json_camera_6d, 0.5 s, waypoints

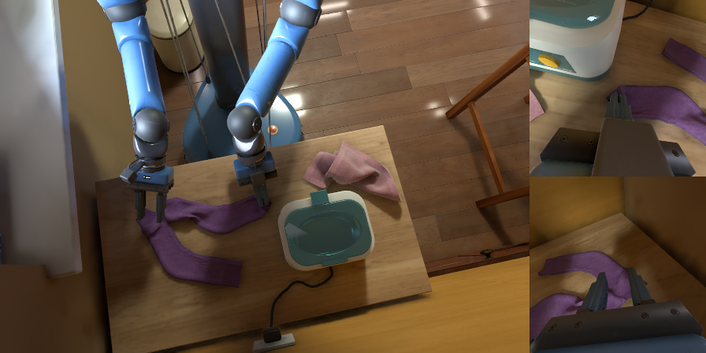R -277 93 905, -11 93 36, -99 -13 4, 38. L -6 59 956, 18 80 57, -97 25 -6, 3. Base. Camera 1151, 0 -23 -97
{"right": {"position": [-0.277, 0.093, 0.905], "rotation": [-0.080, 0.348, -0.934, -0.991, -0.132, 0.036], "gripper": 0.038}, "left": {"position": [-0.006, 0.059, 0.956], "rotation": [0.192, 0.543, -0.817, -0.965, 0.255, -0.057], "gripper": 0.003}, "base": [0.000, 0.000, 0.000]}

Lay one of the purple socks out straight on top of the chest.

{"right": {"position": [-0.251, 0.082, 0.921], "rotation": [-0.020, 0.403, -0.915, -0.999, -0.032, 0.008], "gripper": 0.028}, "left": {"position": [-0.006, 0.059, 0.956], "rotation": [0.192, 0.544, -0.817, -0.965, 0.256, -0.057], "gripper": 0.001}, "base": [0.000, 0.000, 0.000]}
